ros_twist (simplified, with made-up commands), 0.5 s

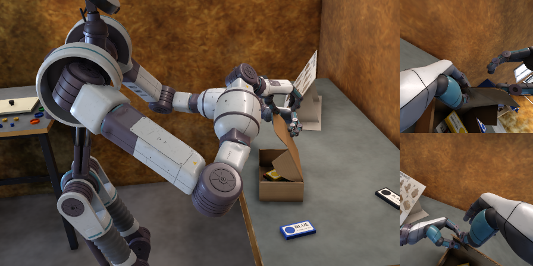R 683 47 290, 28 31 -91, 96 1 30, 34, tips 22 32 153, 30 87 155, 6 87 154. L 700 55 188, -14 -98 -17, -99 15 -4, 2, tips 16 -49 151, 30 -68 152, 7 -76 154. Base. Camera 317 -1325 946, 3 88 -47, 99 -7 -7

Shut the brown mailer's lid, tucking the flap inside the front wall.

right_twist: {linear: {x: -0.007, y: -0.029, z: -0.083}, angular: {x: -0.02, y: 0.21, z: 0.07}}
right_gripper: {position: 0.042}
right_thumb: {thumb_x: -0.002, thumb_y: -0.009, thumb_z: 0.000}
right_index: {index_x: 0.000, index_y: 0.000, index_z: 0.000}
right_middle: {middle_x: 0.000, middle_y: 0.000, middle_z: 0.000}
left_twist: {linear: {x: 0.017, y: -0.002, z: 0.003}, angular: {x: -0.01, y: -0.12, z: 0.00}}
left_gripper: {position: 0.000}
left_thumb: {thumb_x: 0.004, thumb_y: -0.003, thumb_z: -0.002}
left_index: {index_x: 0.000, index_y: -0.005, index_z: 0.003}
left_middle: {middle_x: 0.000, middle_y: 0.003, middle_z: 0.000}
cmd_vel: {linear: {x: 0.000, y: 0.000}, angular: {z: 0.000}}
